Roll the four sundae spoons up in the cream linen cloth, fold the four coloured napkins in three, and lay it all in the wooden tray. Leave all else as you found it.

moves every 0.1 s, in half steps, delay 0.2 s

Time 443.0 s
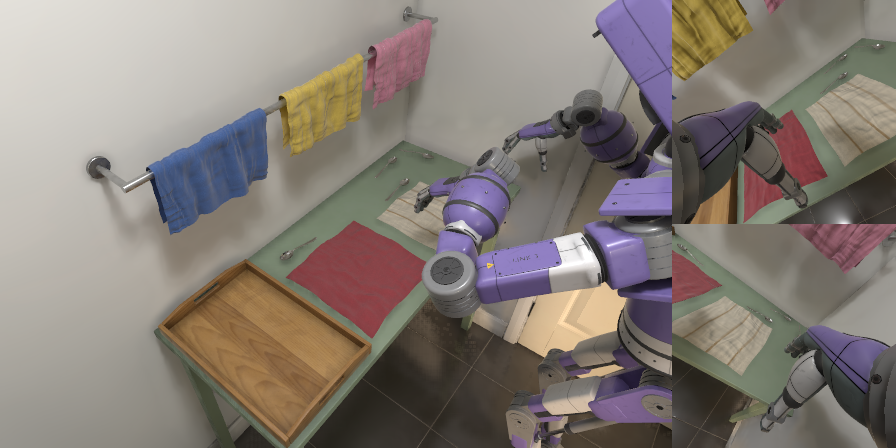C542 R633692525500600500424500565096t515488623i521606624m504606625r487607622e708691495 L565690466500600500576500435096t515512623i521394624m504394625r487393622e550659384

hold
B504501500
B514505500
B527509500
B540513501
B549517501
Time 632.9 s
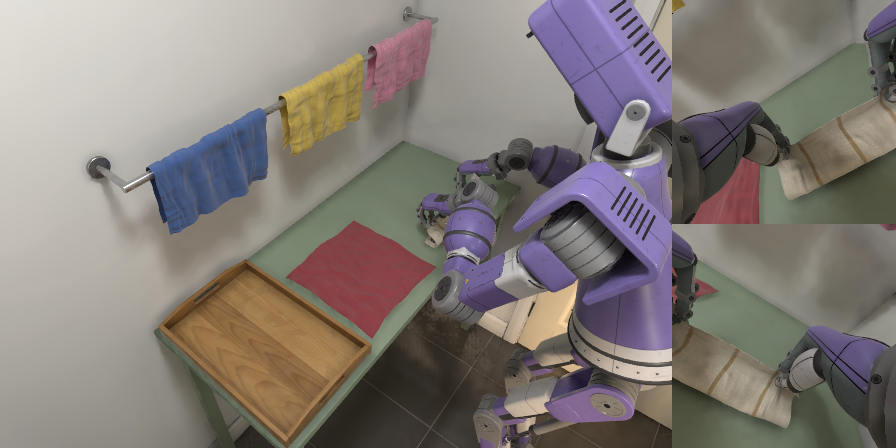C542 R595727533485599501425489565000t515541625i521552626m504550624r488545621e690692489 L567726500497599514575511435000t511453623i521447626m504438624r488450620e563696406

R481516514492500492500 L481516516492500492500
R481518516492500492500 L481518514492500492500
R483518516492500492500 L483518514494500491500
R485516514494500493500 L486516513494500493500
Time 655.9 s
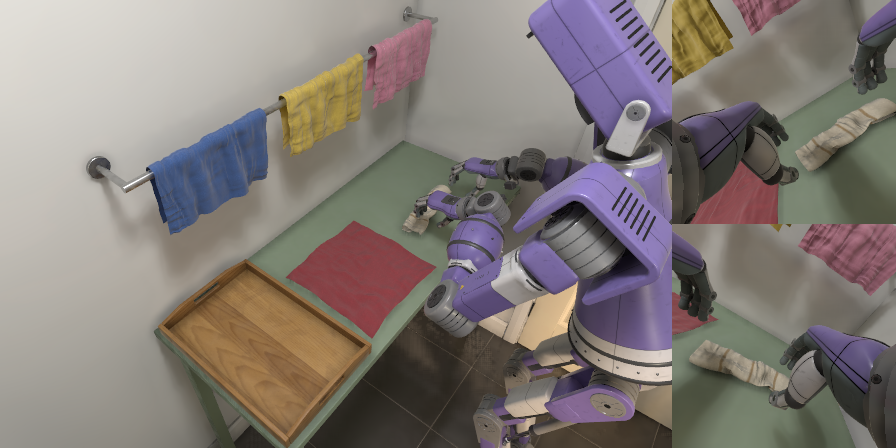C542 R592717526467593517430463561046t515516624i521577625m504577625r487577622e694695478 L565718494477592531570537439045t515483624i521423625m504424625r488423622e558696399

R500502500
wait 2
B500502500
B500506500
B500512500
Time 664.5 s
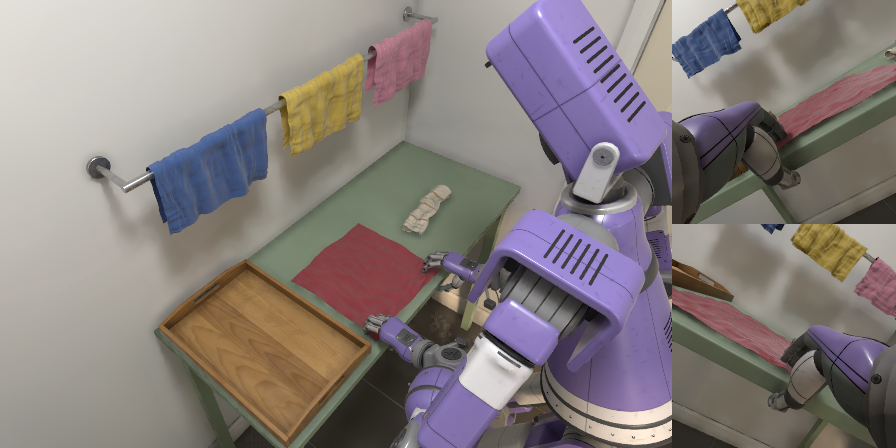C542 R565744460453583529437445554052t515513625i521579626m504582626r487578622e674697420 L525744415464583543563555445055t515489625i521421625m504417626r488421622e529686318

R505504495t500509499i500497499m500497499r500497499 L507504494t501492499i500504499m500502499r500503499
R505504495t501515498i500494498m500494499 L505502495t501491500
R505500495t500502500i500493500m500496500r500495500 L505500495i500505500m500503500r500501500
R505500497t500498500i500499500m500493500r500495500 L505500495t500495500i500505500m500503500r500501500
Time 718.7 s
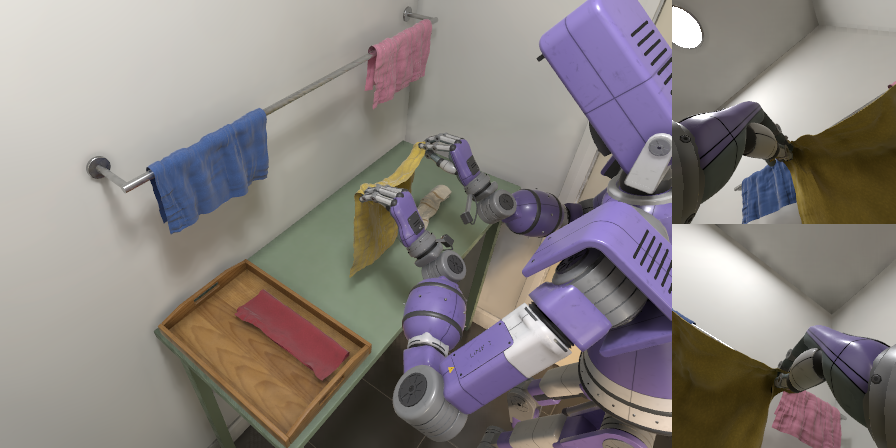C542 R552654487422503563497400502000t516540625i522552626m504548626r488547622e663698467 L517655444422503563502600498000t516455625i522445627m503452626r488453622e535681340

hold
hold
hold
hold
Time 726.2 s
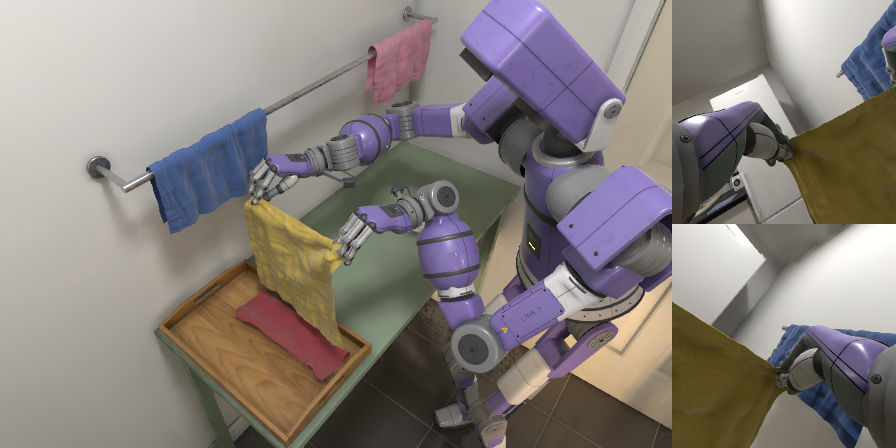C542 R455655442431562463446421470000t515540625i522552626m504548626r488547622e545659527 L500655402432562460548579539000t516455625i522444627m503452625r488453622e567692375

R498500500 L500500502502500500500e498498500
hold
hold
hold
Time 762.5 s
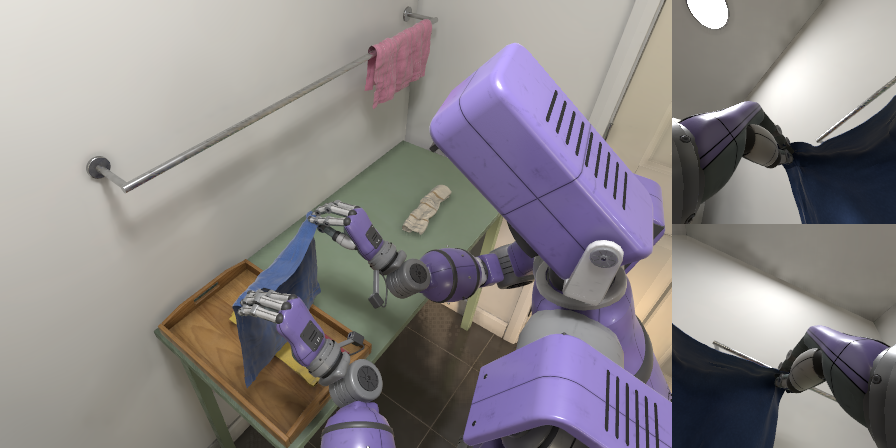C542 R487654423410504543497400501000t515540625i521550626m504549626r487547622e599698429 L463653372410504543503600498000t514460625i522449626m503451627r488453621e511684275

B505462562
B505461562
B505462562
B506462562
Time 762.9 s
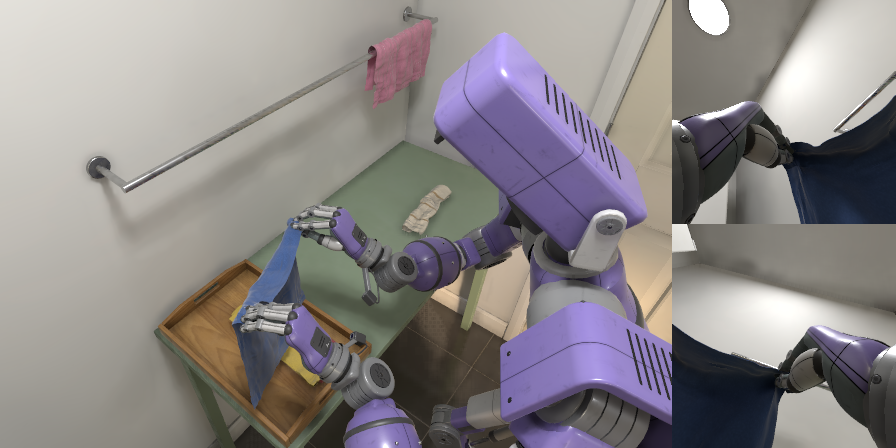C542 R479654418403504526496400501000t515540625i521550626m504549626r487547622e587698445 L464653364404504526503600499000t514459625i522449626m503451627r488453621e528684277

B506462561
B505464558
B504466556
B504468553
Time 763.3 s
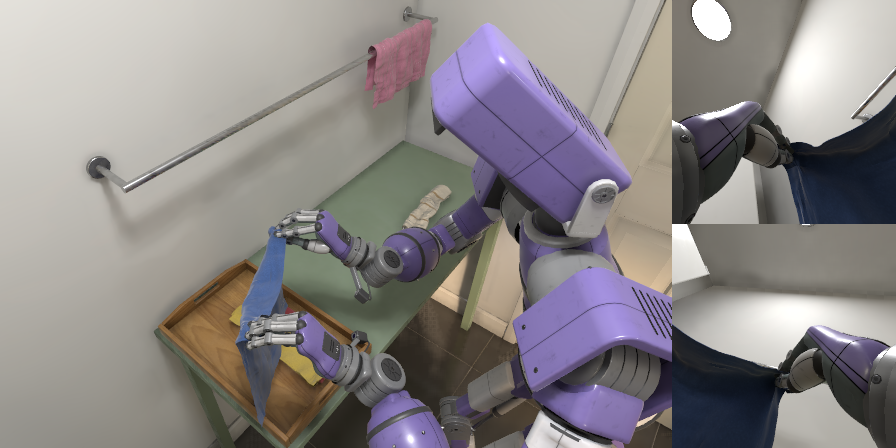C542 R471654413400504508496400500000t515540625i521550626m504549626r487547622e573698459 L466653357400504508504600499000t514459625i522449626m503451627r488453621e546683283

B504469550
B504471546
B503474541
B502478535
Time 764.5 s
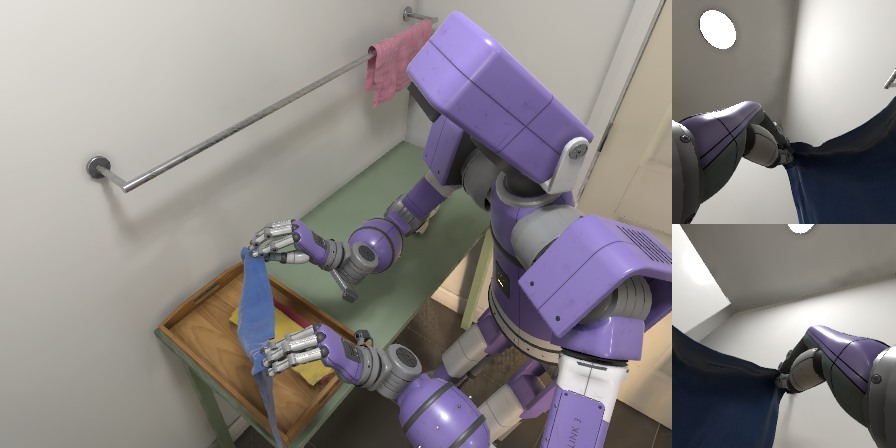C542 R461654401402504478496400499000t514540625i521550626m504549626r487547622e543698475 L473653346402504479504600500000t515459625i522449626m503451627r488453621e572684300

hold
hold
hold
hold
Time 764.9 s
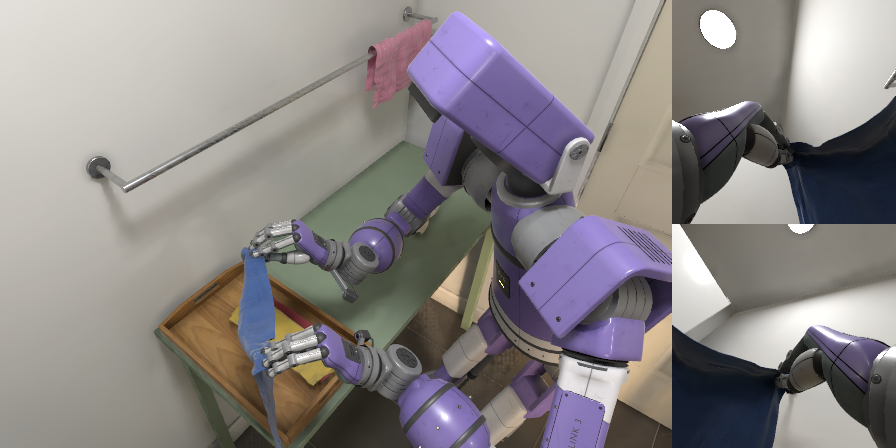C542 R461654401402504479496400499000t514540625i521550626m504549626r487547622e544698475 L473653346402504479504600501000t515459625i522449626m503451627r488453621e572684300

hold
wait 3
R497500503502500498500 L501500504502498498500
R493500506501498496500 L502500508503498495500
R488500513502496491500 L503500514505496493500
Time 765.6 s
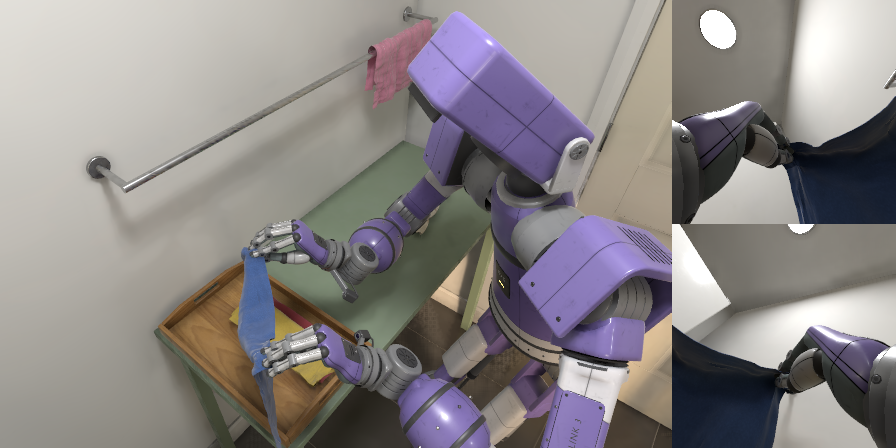C542 R461654401402504479496400499000t514540625i521550626m504549626r487547622e544698475 L473653346402504479504600501000t515459625i522449626m503451627r488453621e572684300

R481500518506494489500 L506500519506494489500
R476500522507494484500 L508500529507492484500
R473500524506492482500 L507502533508490482500
R471500525508492480500 L507502533510490481500
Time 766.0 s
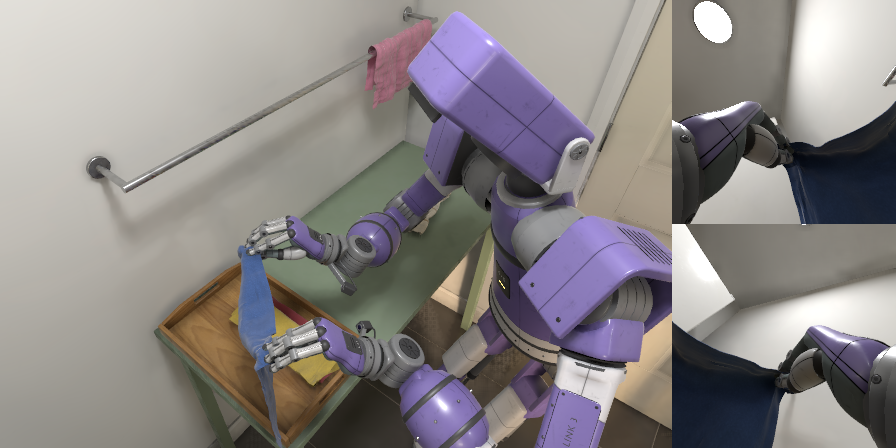C542 R459654403403510476490401496000t514541625i521550626m504549626r487547622e543696479 L474654348403510476509599504000t515459625i522449626m503451627r488453621e571686303

R471500525508492480500 L508500535512490481500
R472498522508492480500 L508500537512488481500
R470500523508492480500 L508500537510488481500
R470500523508492480500 L506500538510490481500e467516563
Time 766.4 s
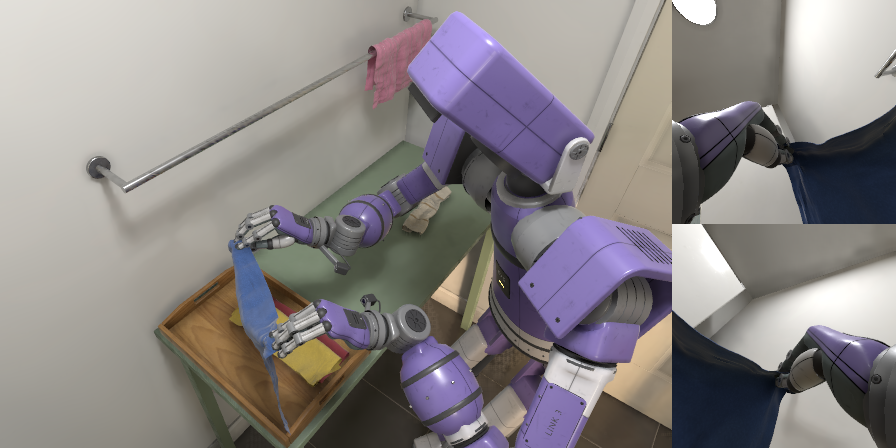C542 R453655408407525472477403490000t514541625i521550626m504549627r487547622e539689487 L476655355408525471522597512000t515459625i522449626m503451627r488453621e566692313

R470500521507490478500 L507500540510490481500e465512565
R470500521507490478500 L507500540510490481500e466510571
R472502520508492480500 L506500538510488481500
R471500519508492480500 L505500540510488481500
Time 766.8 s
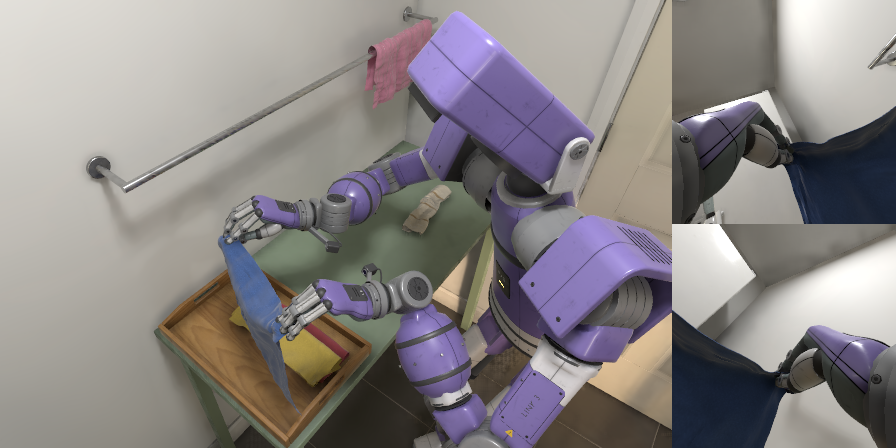C542 R446655413415541468463409483000t514541625i521550626m504549627r487547622e532678496 L478655363415540466534591522000t515459625i522449626m503451626r488453621e559696327

R471500517508492480500 L505500540510490481500
R471500517508492480500 L505502540510490481500
R473502516508492480500 L505502540510490481500e464484561
R477500515506492482500 L504500536509490484500e456474540
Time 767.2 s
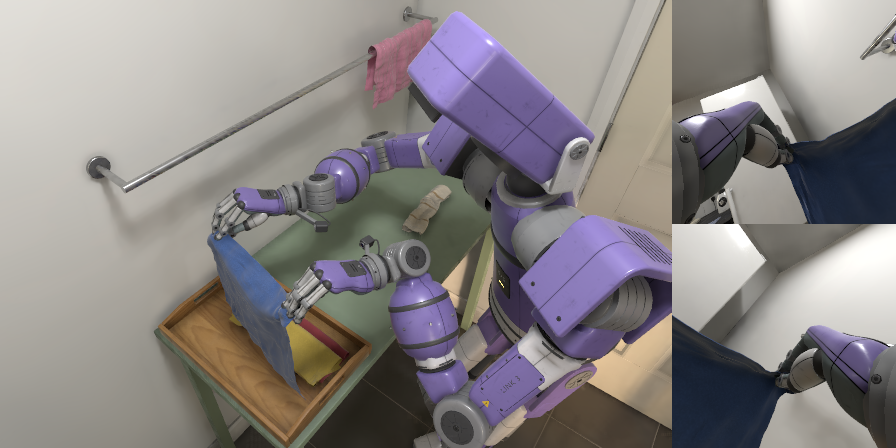C542 R440656417424555466451416475000t514541625i521550626m504549627r487547622e527665503 L479656372425554463545584532000t515459625i522449626m503451626r488453621e553697344

R480498513505494485500 L502500530507492486500e459472527
R487498507504496489500 L501500522506496490500e471478517
R493500504503498493500 L501500512505498495500e479484509
L501500506502498498500e490492502
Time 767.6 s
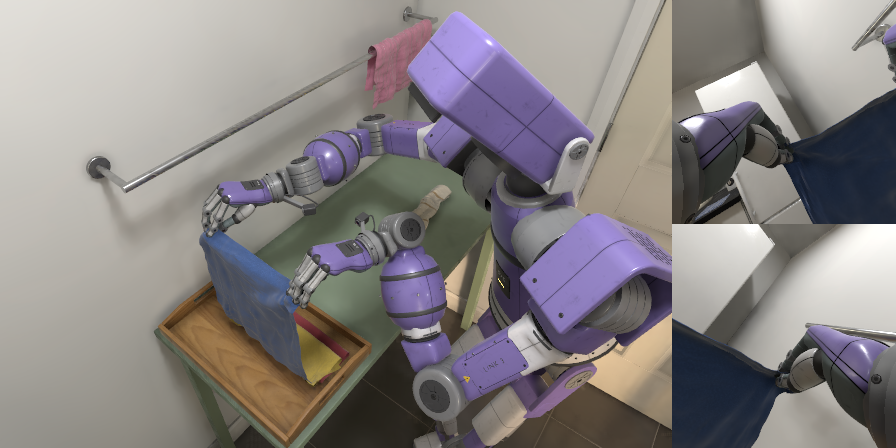C542 R436657420434566465442425468000t514541625i521550626m504549627r487547622e524655506 L481657380435565462552575541000t515459625i522449626m503451626r488453621e545693354

hold
hold
hold
hold
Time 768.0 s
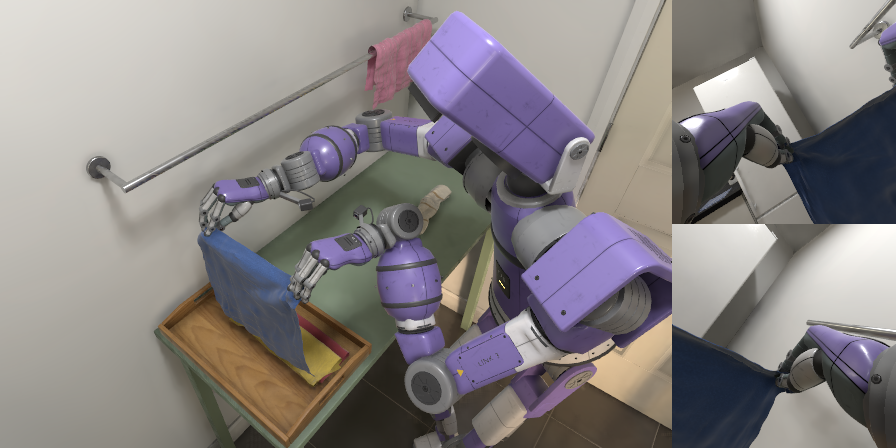C542 R435657420436568465440427467000t514541625i521550626m504549627r487547622e523653506 L481657381437567462553573543000t515459625i522449626m503451626r488453621e543690355

hold
hold
hold
hold
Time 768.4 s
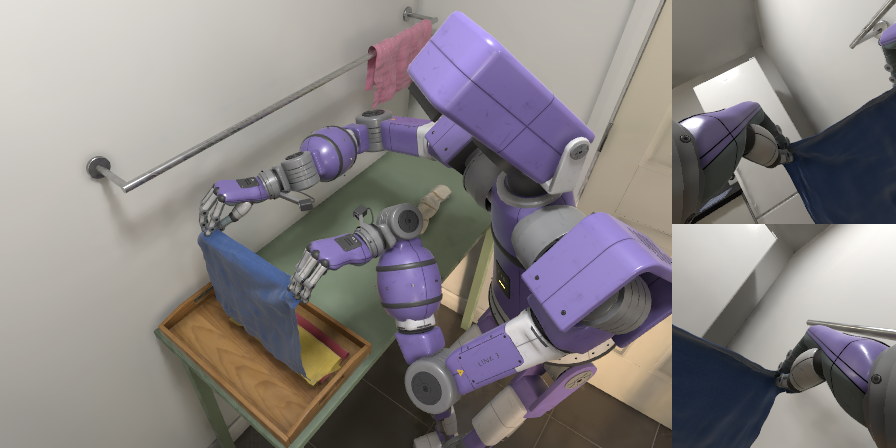C542 R435657420436568465440427467000t514541625i521550626m504549627r487547622e523653506 L481657381437568462553573543000t515459625i522449626m503451626r488453621e543690355

hold
hold
hold
hold
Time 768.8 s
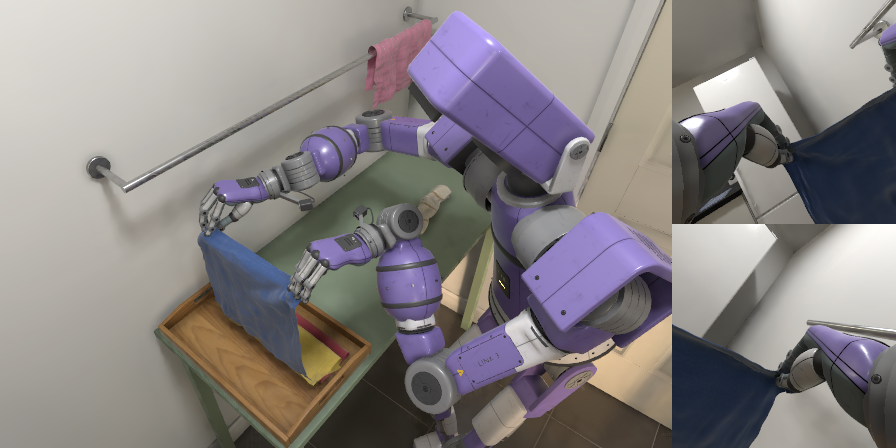C542 R435657420436568465440427467000t514541625i521550626m504549627r487547622e523653506 L481657381437568462553573543000t515459625i522449626m503451626r488453621e543690355

hold
hold
R498502500 L500502500e495498495
R498506500 L500506500502500498500e492494490
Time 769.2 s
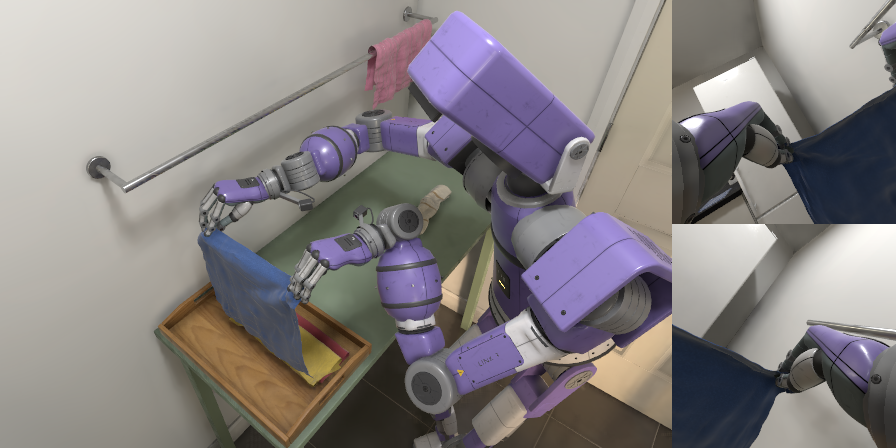C542 R435657420436568465440427467000t514541625i521550626m504549627r487547622e523653506 L481657381437568462553573543000t515459625i522449626m503451626r488453621e543690355

R498510500502500498500 L500510498e493494487
R500512502 L500512500e495496487
R500518502502500498500 L500518500502500498500e497498486
R500522502501500496500 L500522500503500497500e499498486
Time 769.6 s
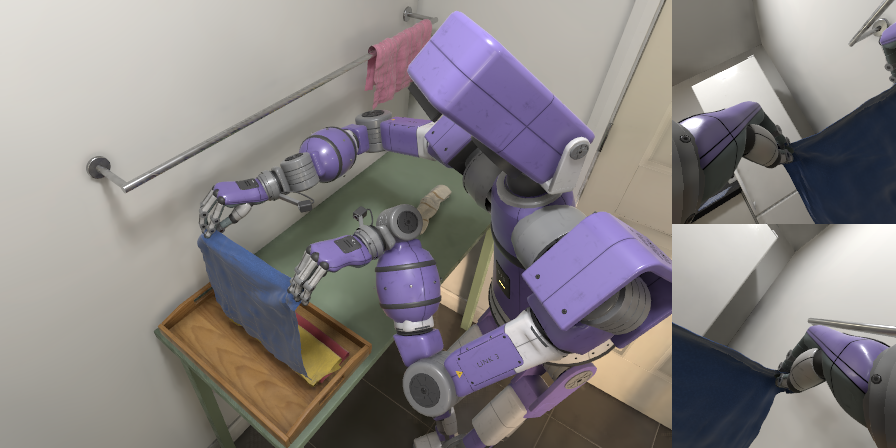C542 R434658420436569465440428467000t514541625i521550626m504549627r487547622e523653506 L481658381437568463553573543000t515459625i522449626m503451626r488453621e541690353

R498528500503500495500 L500528500503500495500e499498484
R498532500503500495500 L500532500503500495500e506504489
R498532500503500495500 L500532500505500495500e518516500
R498530500503500493500 L500530500505500495500e524520505
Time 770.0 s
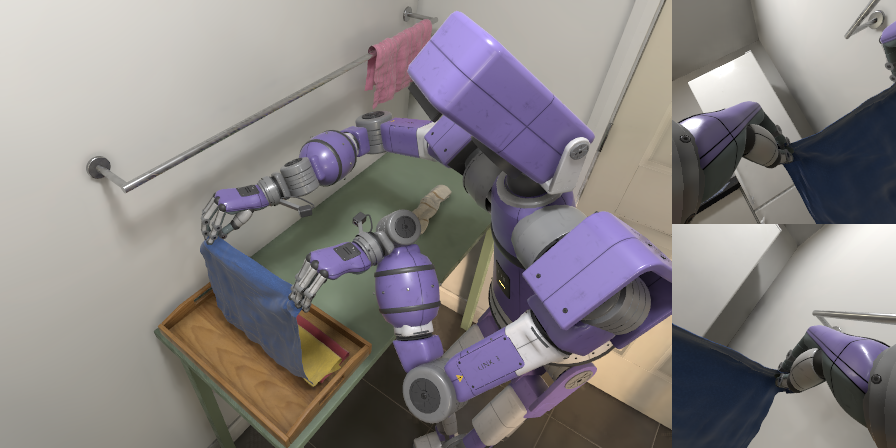C542 R434664421439571466438430466000t514541625i521550626m504549627r487547622e524654506 L481664381439571464555570545000t515459625i522449626m503451626r488453621e541689350

R495526495503500493500 L497524495505500495500e521516504
R489518488503498495500 L489520486503500495500e519514502
R484516481505498495500 L483516479503500495500e521514502
R481516478505498493500 L481516478503500493500
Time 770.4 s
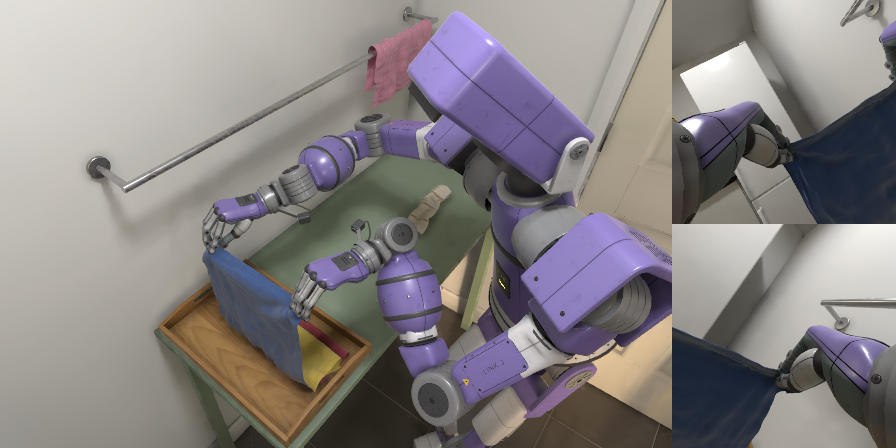C542 R434670420442574467435433464000t514541625i521550626m504549627r487547622e523656505 L480670381442574466558567547000t515459625i522449626m503451626r488453621e545693350

R481514478503498493500 L481514480505500495500
R481516478503498495500 L481516480505500495500
R481516480503498495500 L483516477505498495500
R481516480503500493500 L483516479503498493500
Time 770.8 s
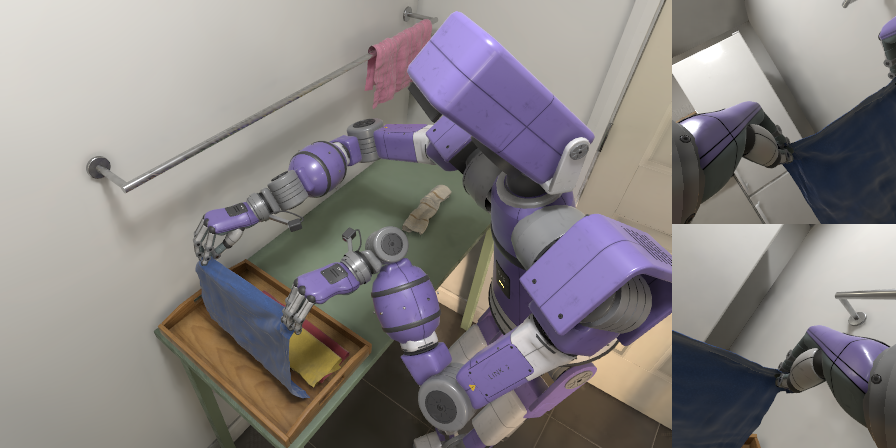C542 R430674415446578468432437461000t514541625i521550626m504549627r487547622e519657500 L476673376445577469560563549000t515459625i522449626m503451626r488453621e548695350

R483516479505500493500 L483518479503500493500
R484518481505498493500 L483518479505500495500
R484518483503498493500 L484518481505500495500
R484522483503498495500 L484520483505498493500
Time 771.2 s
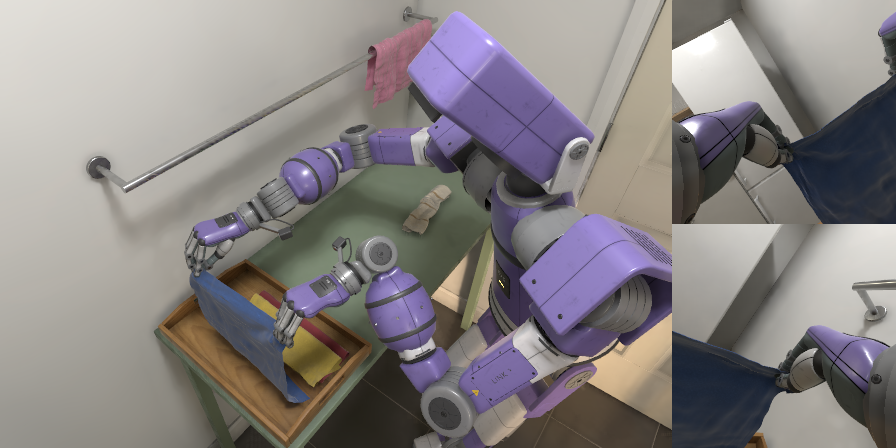C542 R426677411450581470430442459000t514541625i521550626m504549627r487547622e514658495 L472677372449581470563558551000t515459625i522449626m503451626r488453621e549695348

R484522483505498495500 L484522483503498493500
R484522483505498493500 L486522483503500495500
R484520483503498493500 L486522483505500495500e497496478
R486522483503496493500 L486522483505498493500e493492477
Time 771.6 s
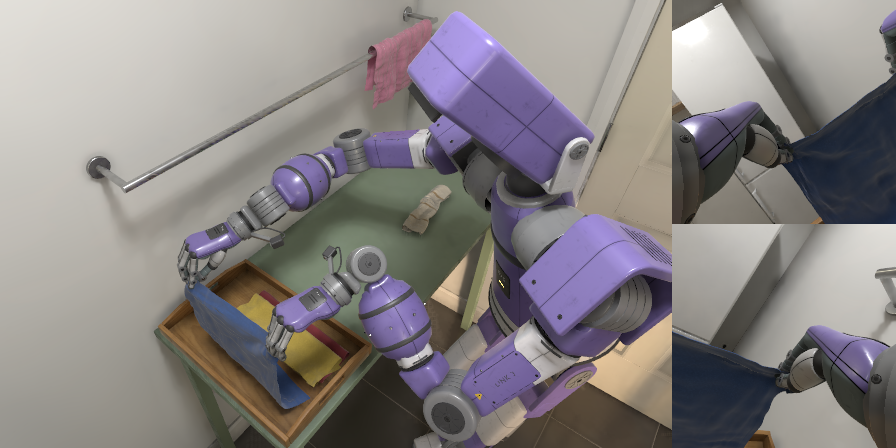C542 R423682407454584472428446456000t514541625i521550626m504550627r487547622e510658490 L469682368453584472565554553000t515459625i522449626m503451626r488453621e549695346

R487522486503498495500 L486522485503500493500
R489520488503498495500 L489520488503500495500
R492516492503498495500 L492516492503500497500
R494512493 L494512493502500498500
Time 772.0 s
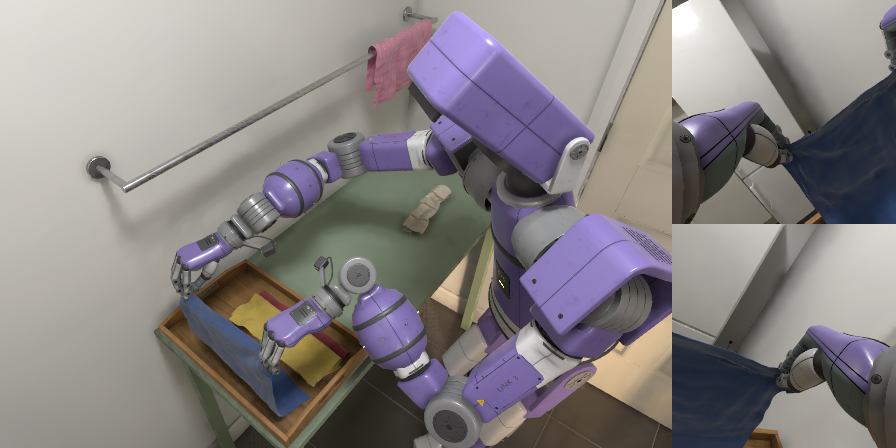C542 R420687404459587473426451454000t514541625i521550626m504550627r487547622e507658486 L466687364457587474567549555000t515459625i522449626m503451626r488453621e549694343

R495510495502500498500 L497510495502500498500
R497506497 L497506497
hold
R500502500
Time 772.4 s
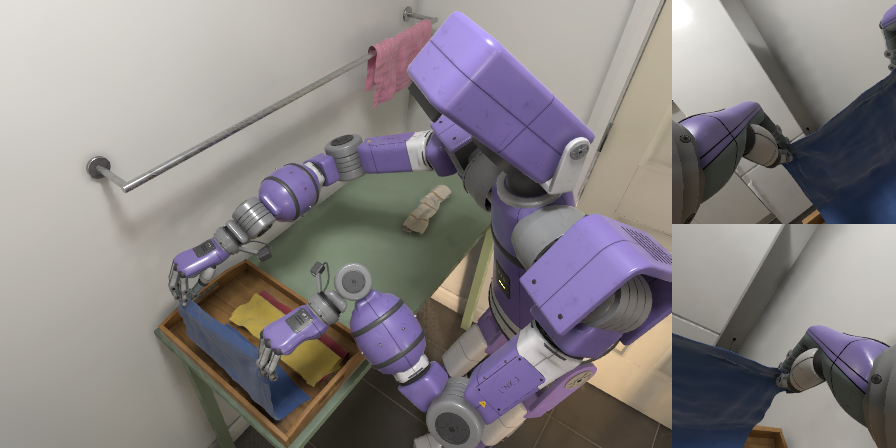C542 R418689403461588474426453452000t514541625i521550626m504550627r487547622e505658483 L465690363459588476568547556000t515458625i522449626m503451626r488453621e550695342

hold
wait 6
R500502502 L500502500
R500506502502500498500 L502506502502498498500
R503514503502498498500 L505514503
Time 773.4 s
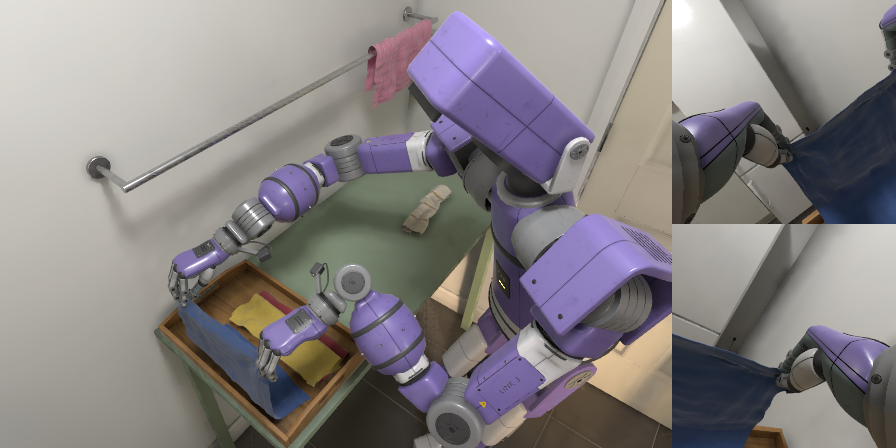C542 R418690402461588474426453452000t514541625i521550626m504550627r487547622e505658483 L465690363459588476568547556000t515458625i522449626m503451626r488453621e550695342

R506518507503498497500e499492506 L506518507503500495500
R508524510503498495500 L508522510503500495500
R509522512503498493500 L509522512503500495500
R512524518505498493500 L512524516505500493500
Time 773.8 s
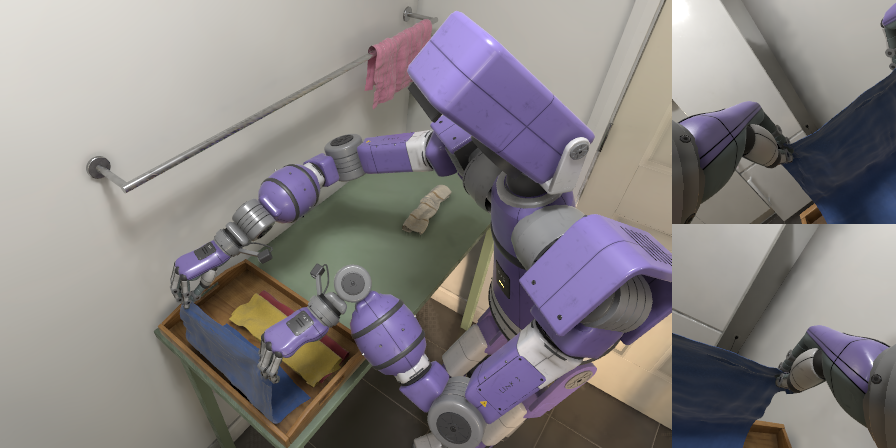C542 R419693403463589475425455451000t514541625i521550626m504550627r487547622e505657483 L466692364461589477569545557000t515458625i522449626m503451626r488453621e551695343

R514522519505498493500 L514524519504500491500
R517522521505498493500 L518522519505498493500
R517522521505498493500 L519522520505498493500
R519522520505496493500 L519522522505500493500
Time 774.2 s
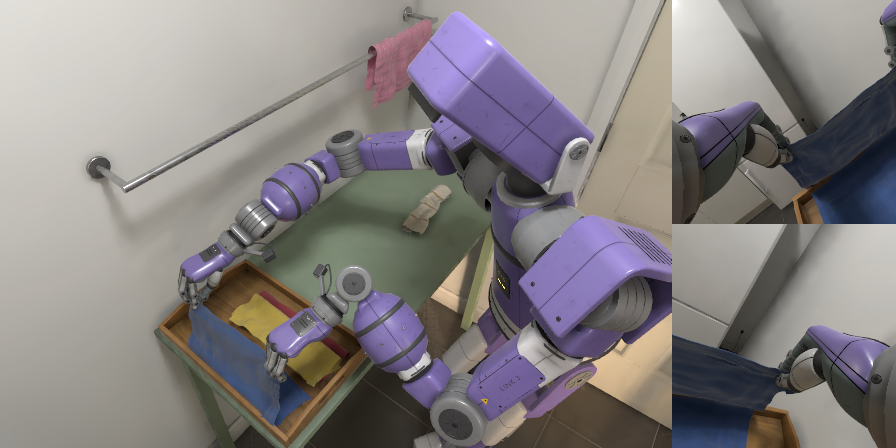C542 R422698407468592477424460449000t514541625i521550626m504550627r487547622e506656486 L468697367465592479571540558000t515458625i522448626m503451626r488453621e552697345

R519520522505496493500 L517520521505500493500
R517520523505498493500 L517520521505498493500
R516522519505498493500 L517524521505498493500e506504509
R516524519505498493500 L516524519505500493500
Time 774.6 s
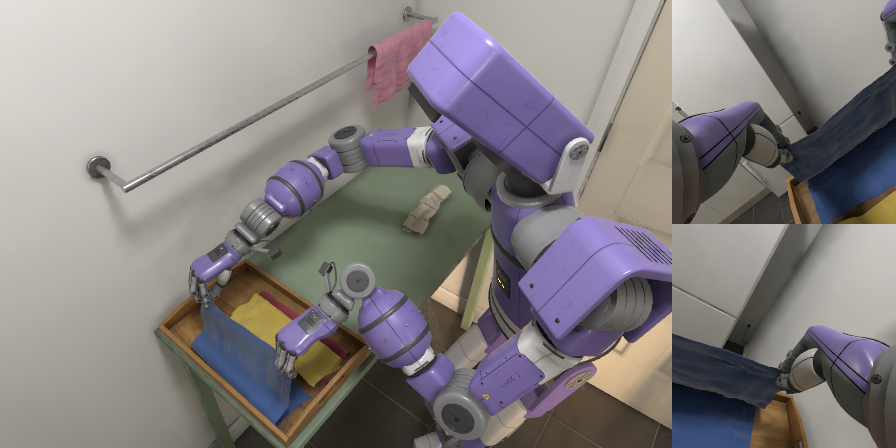C542 R426702411473594479423466446000t514542625i521550626m504550627r487547622e508655489 L472702372470594482572534560000t515458625i522448626m503451626r488453621e555698349

R514522517505498493500 L516522517505500493500
R514526517505496493500 L514524517505500493500
R514526517505496493500 L514526517503500495500
R514524517505498495500 L514526517503498495500
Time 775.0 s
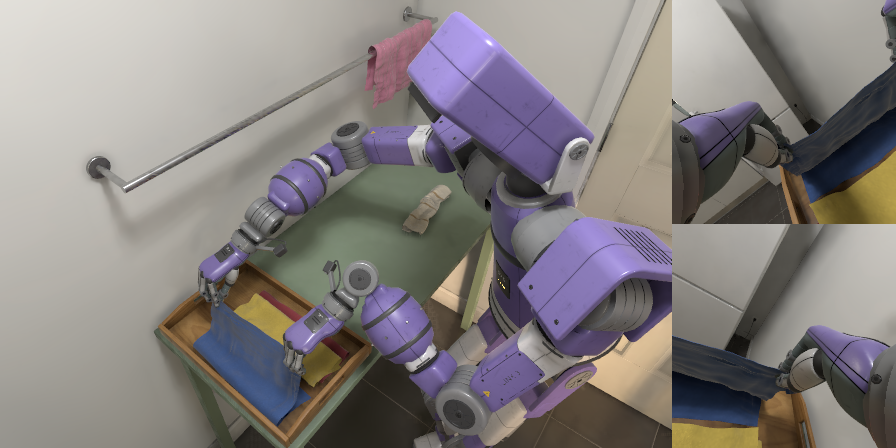C542 R430707416478596482422471444000t514542625i521550626m504550627r487547622e509654492 L476707376475596485573528562000t515458625i522448626m503451626r488453621e556699351

R514524515503498495500 L514524515505498493500e502500502
R511522514503498495500 L511522514e499500496
R509518512503498495500 L508518510501500496500
R506514509 L508514508
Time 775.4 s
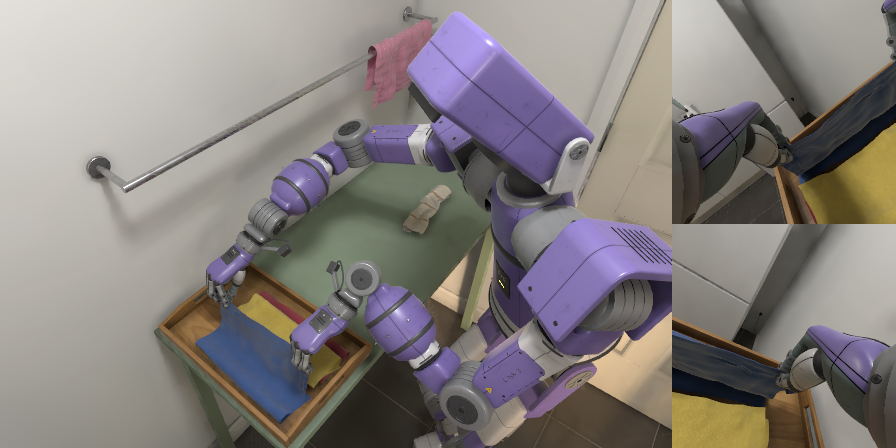C542 R433713419483597484422476441000t514542625i521550626m504550627r487547622e511654493 L480713380480597488574523563000t515458625i522448626m503451626r488453621e558700353

R503506505 L503506505502500498500
L502502502502500500500
L500500500
hold
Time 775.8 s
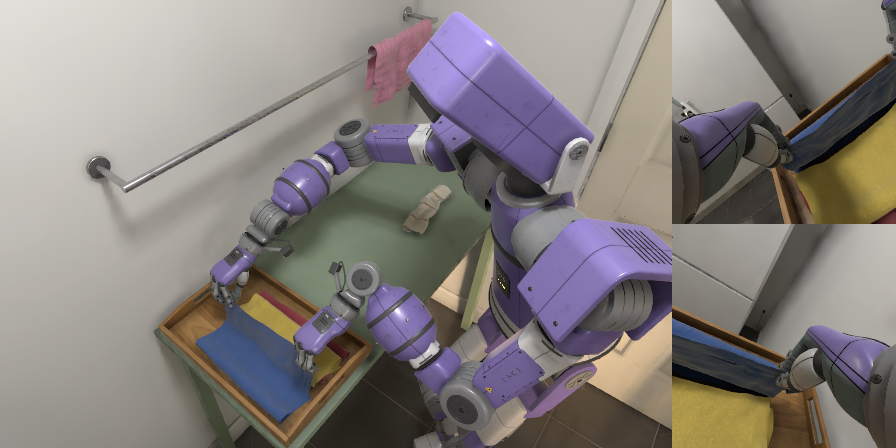C542 R435716421485598485423479440000t514542625i521550626m504550627r487547622e511654494 L481716382482598489574521563000t515458625i522448626m503451626r488453621e559701353

hold
R498502498502500498500 L498502498
R495506495 L497504495502500498500
R492510490502498498500 L494510489
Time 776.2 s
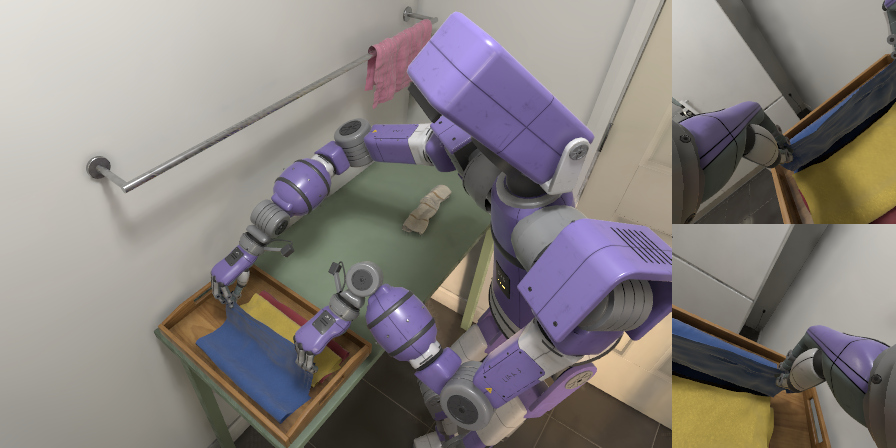C542 R435716421485598485422479440000t514542625i521550626m504550627r487547622e511654494 L481716382482598489574521563000t515458625i522448626m503451626r488453621e559701353

R489512486502498498500 L489514486502500498500
R486516483503498497500 L486516483501500496500
R484518483503498497500 L484518481503500495500
R481516480503498495500 L483518479503500495500
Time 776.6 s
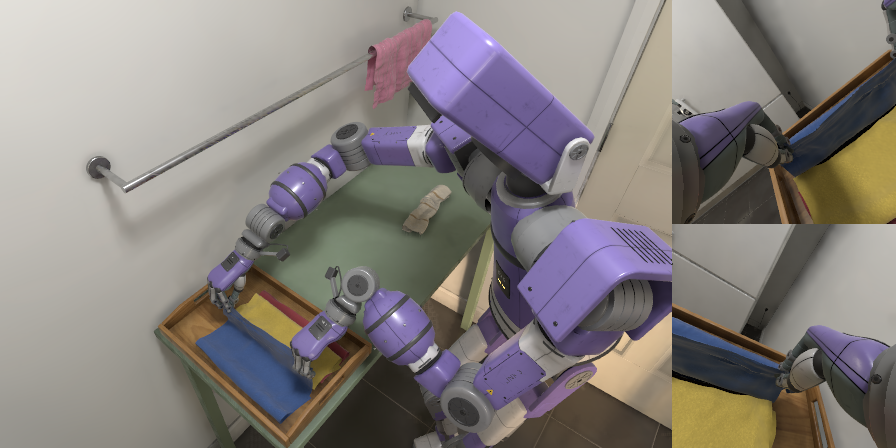C542 R433718419487598486423482439000t514542625i521550626m504550627r487547622e509655491 L479718380484598490575519564000t515458625i522448626m503451626r488453621e559701352

R481516480503498495500 L481518480503500495500
R483516479503500497500 L481514480503500495500
R481516480503500497500 L483516477503498495500
R481516480503498495500 L483516479503500497500
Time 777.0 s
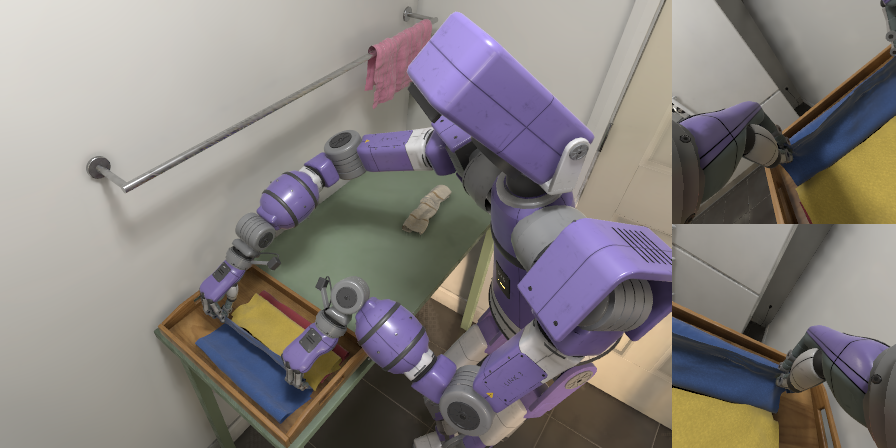C542 R429722415490599489423486438000t514542625i521550626m504550627r487547622e505657484 L476722376488599492575514564000t515458625i522448626m503451626r488453621e558700351

R483518479503498495500 L483518479503500495500
R484520481503498497500 L484518481503500495500
R484520483503498497500 L486520483503500495500
R486522485503498495500 L486522485
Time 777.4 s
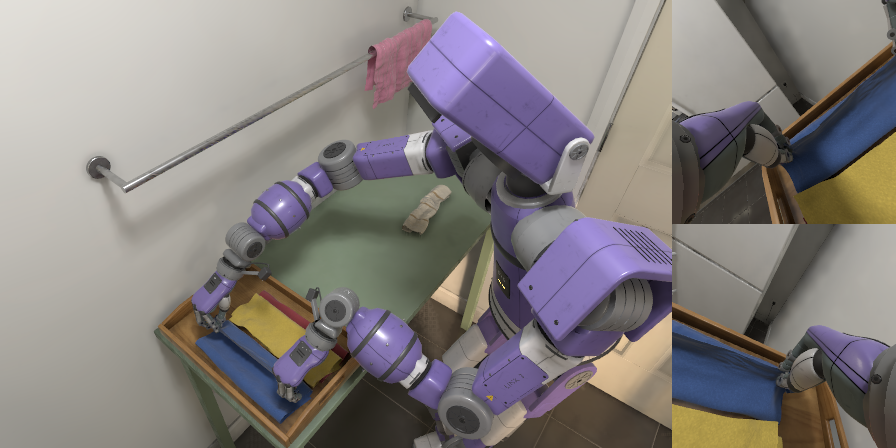C542 R426726410494599491423489437000t514542625i521550626m504550627r487547622e502658476 L472726371491599494576510565000t515458625i522448626m503451626r488453621e557700349

R486524485503498495500 L486524485502498498500
R489524488503498497500 L489522486503498497500
R492520490 L490520490503500495500
R494514493502498500500 L494514493
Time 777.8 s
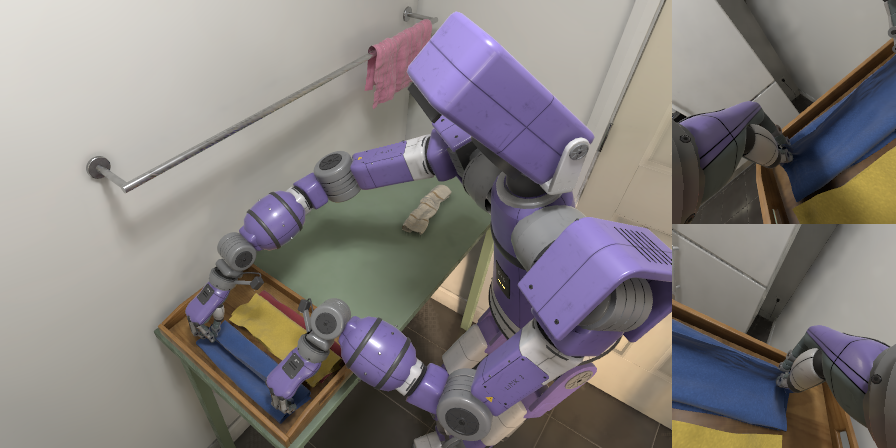C542 R423731407497600493424493435000t514542625i521550626m504550627r487547622e500660468 L469731368494600496575507565000t515458625i522448626m503451626r488453621e555699348

R495510495 L497508497
Le496496493
L500502498
hold
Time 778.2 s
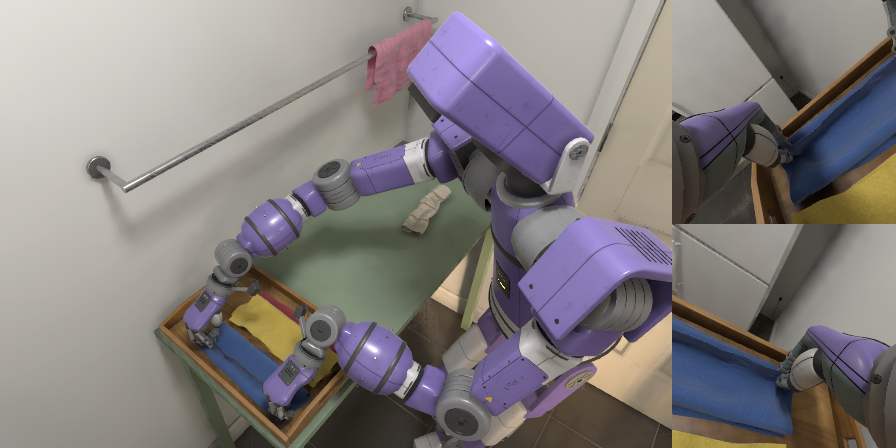C542 R421734406498600494425495434000t514542624i521550626m504550627r487547622e499662462 L468733367496600497576505565000t515458625i522448626m503451626r488453621e555699348

R500500500500500498500
hold
hold
hold
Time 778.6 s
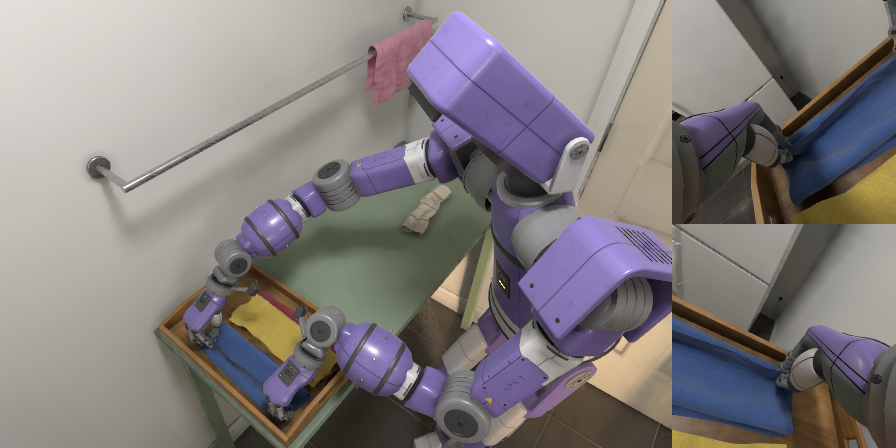C542 R421734406498600494425495434000t514542624i521550626m504550627r487547622e499662462 L468733366495600497576505565000t515458625i522448626m503451626r488453621e554698347

R497500497 L497500497i498511496
R494500493t502509496i499495498m500498497r500504500 L494500493t501491497i498506498m501501498r500496501
R492500492t502497499i500506500m500509499r500510500 L492500492t500503499i499495499m500491499r500492500
R492500493t501489500i500513500m500512500r500514501 L492500492t500511500i499488500m500485501r499481502
R495498495t502487500i499509498m501513499r500509500 L494496493t501513500i500486500m500487499r500486501
